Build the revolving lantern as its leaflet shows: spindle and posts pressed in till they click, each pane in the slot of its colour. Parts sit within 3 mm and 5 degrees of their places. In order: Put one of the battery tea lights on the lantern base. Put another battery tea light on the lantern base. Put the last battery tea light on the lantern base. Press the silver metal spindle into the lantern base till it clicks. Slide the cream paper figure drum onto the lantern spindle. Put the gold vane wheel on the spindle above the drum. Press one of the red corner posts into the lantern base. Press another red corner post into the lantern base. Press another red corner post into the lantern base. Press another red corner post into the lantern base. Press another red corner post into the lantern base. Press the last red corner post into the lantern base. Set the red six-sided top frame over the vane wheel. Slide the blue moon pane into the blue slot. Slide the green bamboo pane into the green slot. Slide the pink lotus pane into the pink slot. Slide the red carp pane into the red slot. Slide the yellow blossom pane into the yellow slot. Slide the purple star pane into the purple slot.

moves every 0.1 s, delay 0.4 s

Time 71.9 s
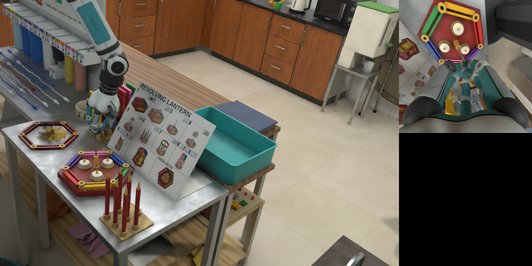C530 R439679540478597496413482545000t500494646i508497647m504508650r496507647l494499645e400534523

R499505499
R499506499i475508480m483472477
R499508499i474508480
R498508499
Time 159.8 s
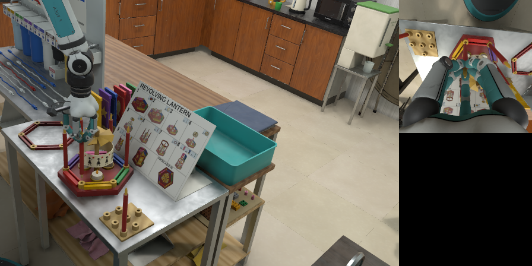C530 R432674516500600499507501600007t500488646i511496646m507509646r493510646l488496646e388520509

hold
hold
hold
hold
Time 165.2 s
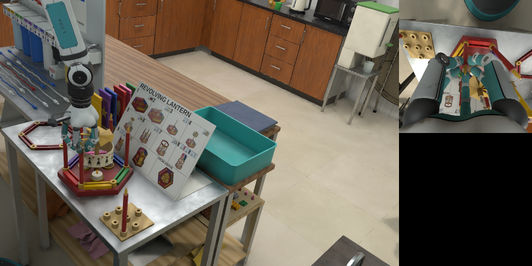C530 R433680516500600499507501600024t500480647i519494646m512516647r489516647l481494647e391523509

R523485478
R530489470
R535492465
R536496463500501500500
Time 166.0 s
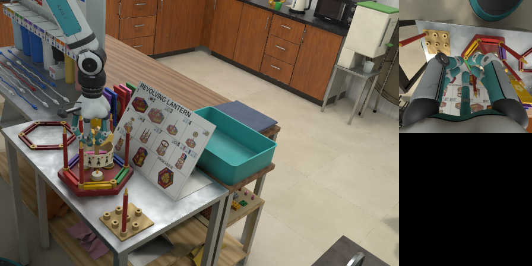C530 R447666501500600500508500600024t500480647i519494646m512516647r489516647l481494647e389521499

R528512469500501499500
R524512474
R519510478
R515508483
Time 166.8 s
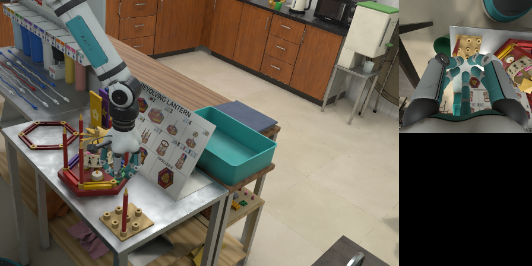C530 R472673474500600500509500600024t500480647i519494646m512516647r489516647l481494647e404536486

R500500499
hold
hold
hold
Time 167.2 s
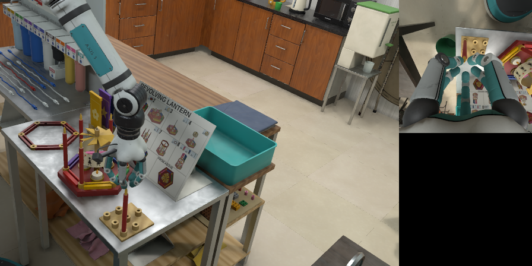C530 R475675471501600500509500600024t500480647i519494646m512516647r489516647l481494647e406539485

hold
hold
R498498501
hold
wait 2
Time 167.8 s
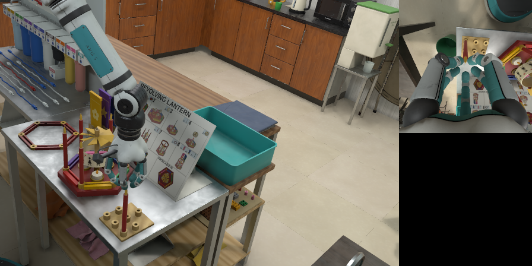C530 R475675470501600500509500600024t500480647i519494646m512516647r489516647l481494647e406539485

R499503500
R499508500500500501500
R499515500
R499520500
R499520500
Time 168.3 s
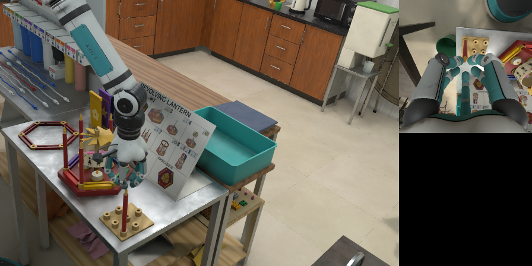C530 R475675471501600500509500600024t500480647i519494646m512516647r489516647l481494647e406538485

R499516500t500502500i499500500m499499500r501499500l501501500
R498511500t500505500i496501500m497496500r503496500l505502500
R498506500t500505500
R499502500t500505500i496502500m497496500r503496500l505502500
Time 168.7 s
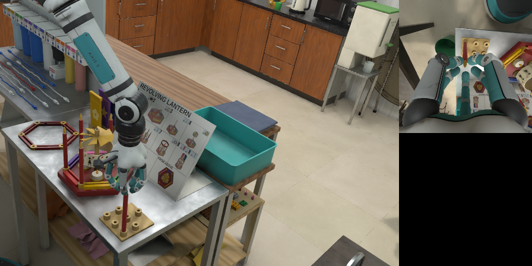C530 R475682470499600500509500600024t500480647i519494646m512516647r489516647l481494647e409544484

Rt500505500i496502500m497496500r503495500l505502500
Rt500505500i496502500m497496500r503495500l505502500
Rt500500499i495501500m499499499r500499499l506502499
Ri497501500l501500499
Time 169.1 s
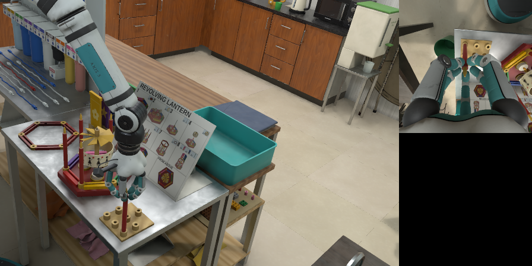C530 R475687470500600500509500600015t500485647i516494646m510513647r491513647l485495647e411546484

Rt500509495i491503494m493490493r507490493l511503493
Rt500516492i482506487m487482487r513482487l519506487
Rt500520489i476508482m484477482r517477482l526508481
R498496500m484478482
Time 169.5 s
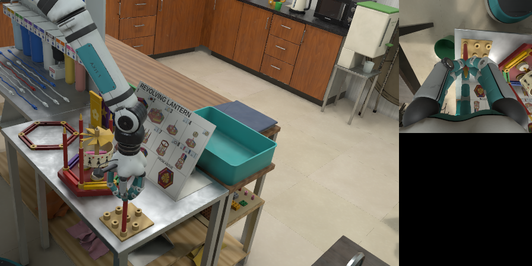C530 R475687470500600500509500600012t500487647i513496647m509512648r492511648l488496648e411546484

R498493500i477507483
R499489500l524508482
R499485501
R496484506
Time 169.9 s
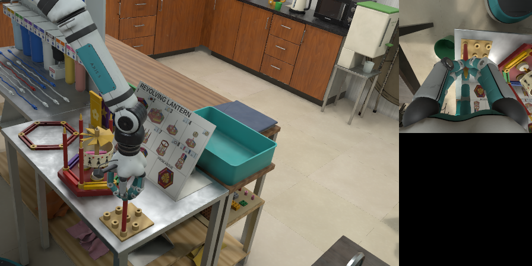C530 R475687470500600500509500600008t500489646i512496646m508510647r493510647l489496646e411546484

R492485514
R489485523
R485484532
R482483539
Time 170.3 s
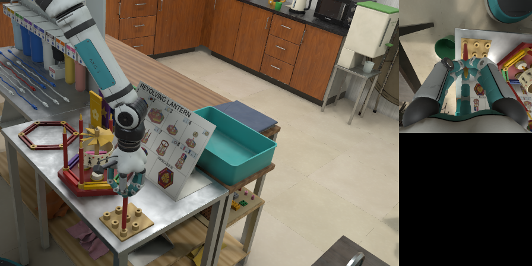C530 R475682471500600500509500600008t500489647i512496646m508510647r493510647l489496646e408542485

R481482543500499500500
R481485545
R481489547501498501500
R482494546
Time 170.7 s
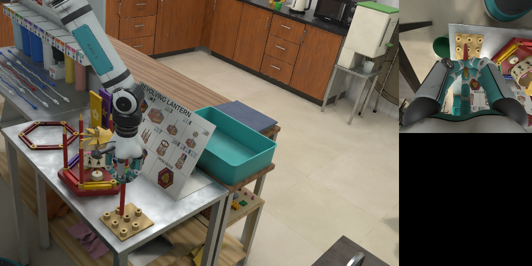C530 R471676482500600500509500600008t500489647i512496646m508510647r493510647l489496646e404535492

R484498543
R486501537
R488502532
R491502526
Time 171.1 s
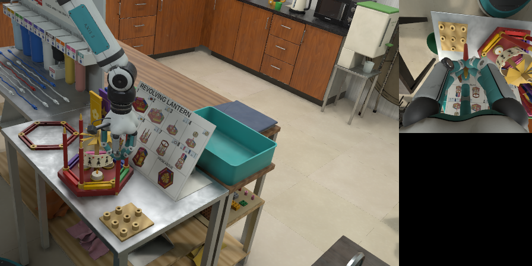C530 R464671502500600500507500600008t500489647i512496646m508510647r493510647l489496646e399529502

R493503519
R495506512i476508482r515479482l524509482
R497510506
R498511502
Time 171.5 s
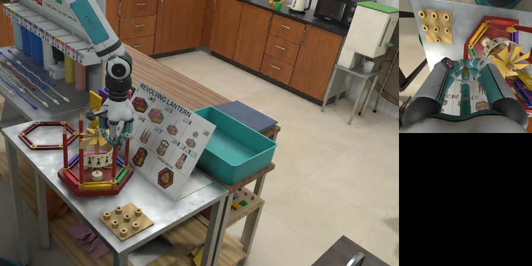C530 R459671518499600500507500600008t500489647i512496646m508510647r493510647l489496646e398528509

R499508500
R499504499
R499502499
hold
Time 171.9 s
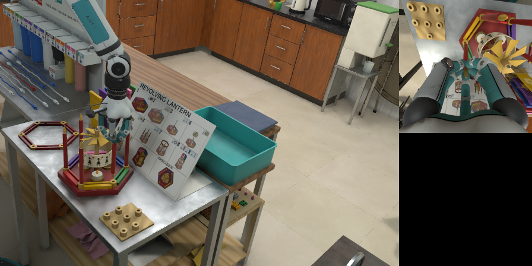C530 R458675522499600500507500600008t500489647i512496646m508510647r493510647l489497646e399530511

hold
hold
hold
hold
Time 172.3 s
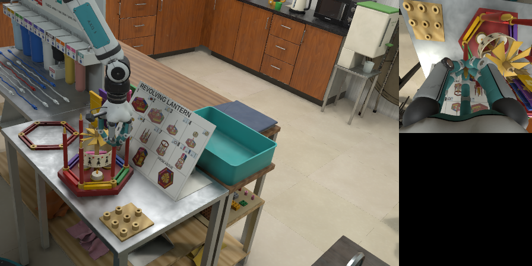C530 R458677522499600500507500600008t500489647i512496646m508510647r493510647l489497646e400531512

R499499499
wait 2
R500500499
R502502498
R503503498
R502504499
R500504499
R498505499
R498505499m484479483l523509483
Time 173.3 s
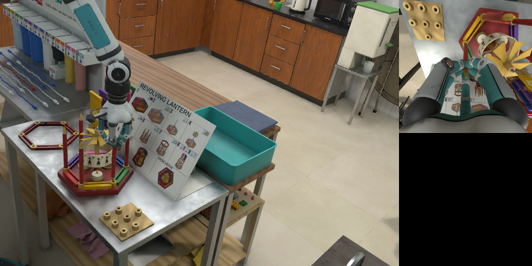C530 R458678522499600500507500600008t500489647i512496646m508510647r493510647l489497646e401532511

R499505500
R499505500
R499505500
R499505499
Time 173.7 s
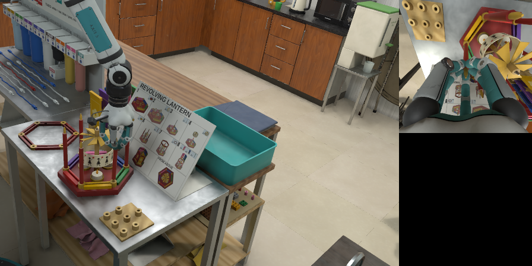C530 R459680522499600500507500600008t500489647i512496646m508510647r493510647l489497646e402533511

R499505499
R498507499
R498508499
R499508499
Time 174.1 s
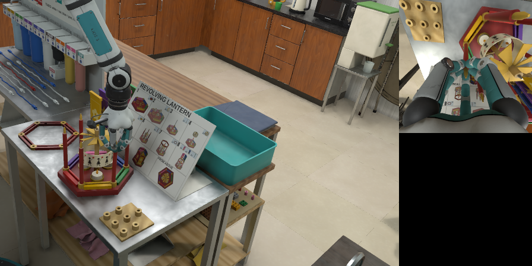C530 R459682522499600500507500600008t500489647i512497646m507510647r493510647l489497646e404535512

R499507499i477507484m484478482r516478482l525508482
R498505499
R498503499
R498500499
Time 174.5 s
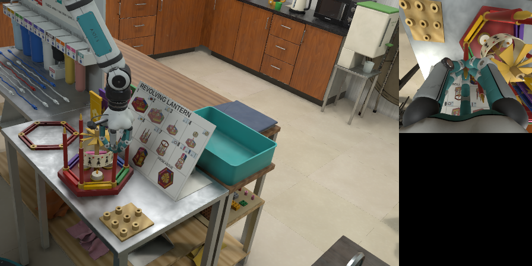C530 R459683522500600501507499600007t500489646i512497646m507510647r493510647l489497646e404536512

R499499499
hold
hold
Rt500512493i485505490m490486490r510486490l516505490
Rt500502499i497501499m498497499r502497499l503501499
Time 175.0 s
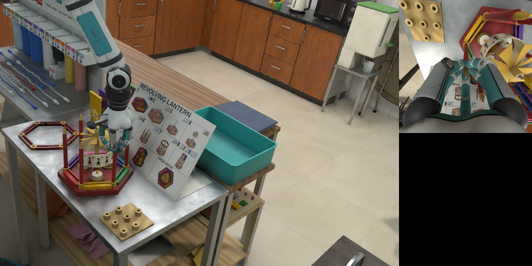C530 R459683522499600500507500600008t500489647i512496646m508510647r493510647l490497646e403535512

Rt500499500i501500500m500501500r500501500l499500500
hold
Rt500500499i500500499m500500499r500500499
Rt500499499i500500499m500500499r499500499l499500499
Rt500496499i503499499m502503499r497503499l496499499
Rt500492499i507497499m504505499r495506499l492497499
Rt500494500i507497500m503505499r496505500l494498500
Rt500497501i504498501m501502500
R499498500i500500501r499500501
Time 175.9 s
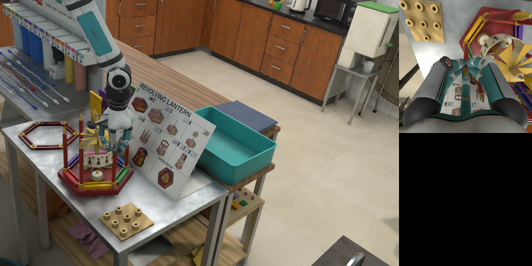C530 R459683522499600500507500600013t500486647i515496647m509512647r492512647l488496647e404535512

hold
Ri498501500
Rr501500500
R499498499
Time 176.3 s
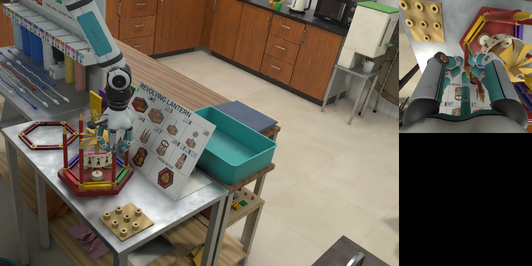C530 R459683522499600500507500600025t500480647i521493646m512517646r488517646l481494646e403535512

R499495499
R499489500
R499481500
R499477500
R499478499
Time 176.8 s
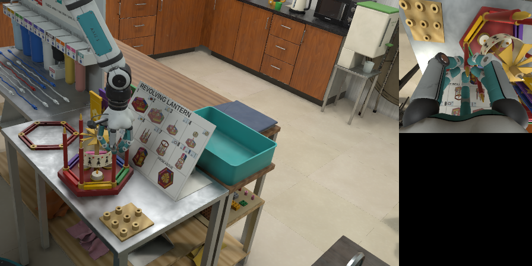C530 R459682522499600500507500600024t500480647i519494647m512516646r488516647l481494646e403535512

R499482499
R499488499
R499493500
hold
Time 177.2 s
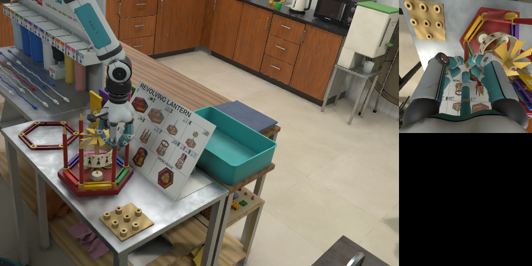C530 R459676522499600500507500600024t500480647i519494647m512516646r488517647l481494646e400531511

hold
hold
Rt500498500i502499501m501501501r499501500l497499502
R499499499t500485505i513495505m509513505r491512504l483494506
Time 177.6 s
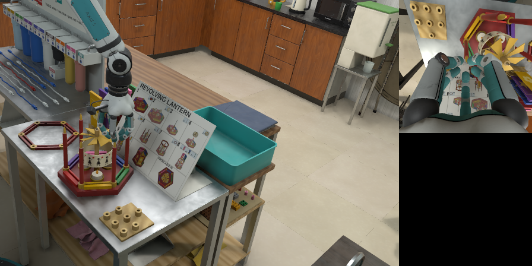C530 R459670522499600500507500600024t500480647i519494647m512516646r488517647l481494646e397528511

Rt500464506i549484505m523532506r476532506l446482505
Rt500444501i580474489m534547501r467544502l427476493
Rt500449496i570477483m529540497r469543496l432478481
Rt500467493m520528493r480528493
Ri516495489r490514495l481494487
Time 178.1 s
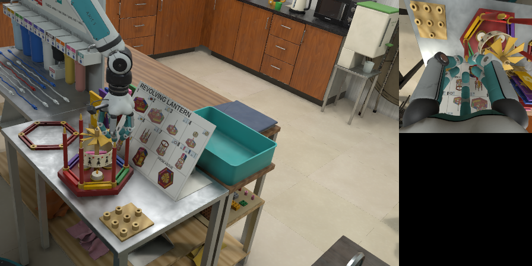C530 R459670522499600500507500600032t500475648i523493648m514519648r486519648l476492649e397528511

Rt500495498i507498495l489497491
Ri504499496l492498493
Ri505498495
Rt500508500i508498493m498498500r501498500
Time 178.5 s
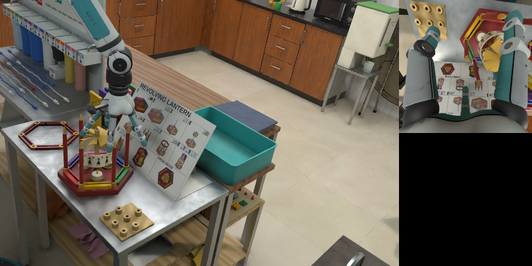C530 R459670522499600500507500600156t500413648i604466637m550569648r450569648l397466637e397528511

R498498500500501500500t500512500m496495500r503496499
R496498503500503500500t500512500i506498494m495492500r505493500
R491497507500506500500t500509500m494492500r506492500
R485497512500509500500t500506500m494492500r506492500
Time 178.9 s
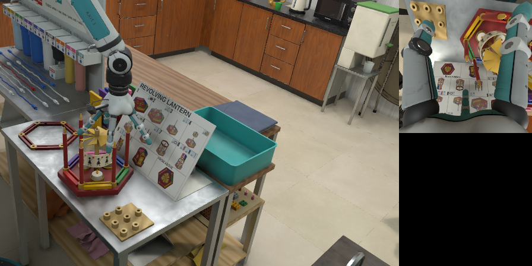C530 R459670522499600500507500600158t500410647i606466636m552573646r448572647l388464630e397528511

R479497519500512500500t500504500m494492500r506492500
R474497525500513500500t500504500m494491500r506491500
R470497528500514500500t500505500m494491500r506491500
R468499529500515500500t500506500m493491500r506491500
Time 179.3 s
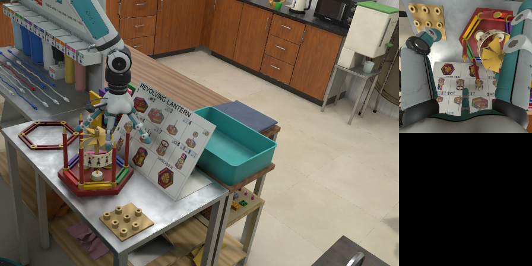C530 R457669524499600500513500599138t500425647i609464632m546563647r454563647l387464629e395526512

R467500529500515500500t500507500m493491500r507491500
R467502529500515500500t500507500m493491500r507491500
R468503529500515500500t500508500m493490500r507491500
R468505528500515500500t500508500m493490500r507491500
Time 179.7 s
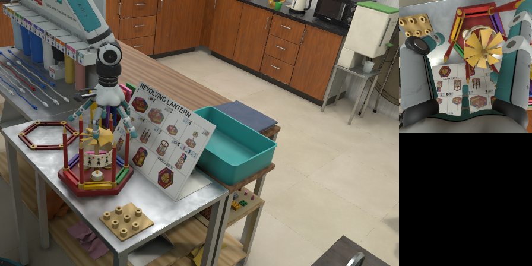C530 R446669535500600500533500594117t500431647i609465633m538553647r461553647l387464629e389523518

R469506527501515500500t500508500m493490500r507491500
R469508526501515500500t500508500m493491500r507491500
R469509526501515500500t500509500m493491500r507491500
R468510525500514501500t500510500m493491500r507490500
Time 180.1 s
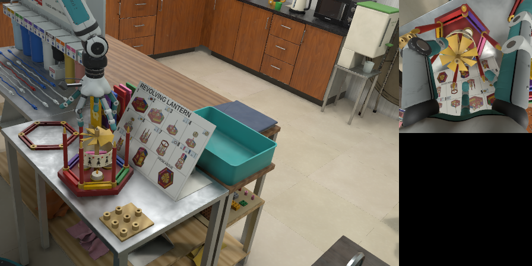C530 R433670549500600499553501585092t500440647i609465633m530541647r469542647l387464629e384521525

R468512524500515501500t500511500m493490500r507490500
R468513523501515500500t500511500m497495500r504495500
R468513523501515500500t500511499m497496499r503495499
R468514521501515501500t500511500
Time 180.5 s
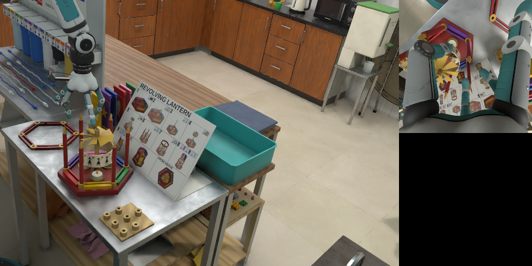C530 R422673559500600499569500572070t500450647i609465633m522532647r477533647l387464629e381522531

R468516521501515501500t500505500m499498500
R468516520501515500500t500505500r501499500
R468517520500515500500t500502499i504499496m499498499r501498499
R467518519500515500500t500506498i503499498m497495498r504495498l502500502
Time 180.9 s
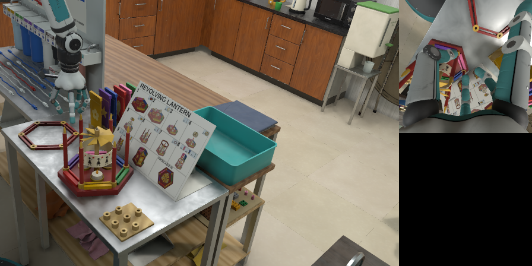C530 R407680572500600499585500553045t500465647i609465633m516523647r483523647l387464629e376525542

R468519519501514500500t500502500i504499496m500501500r500500501l500499500
R468519518501514500500t500502500i503499497m499499500r501499500l501500501
R468520517501515501500t500499501i503499497m502502501r499502501l499500499
R467520517501515501500
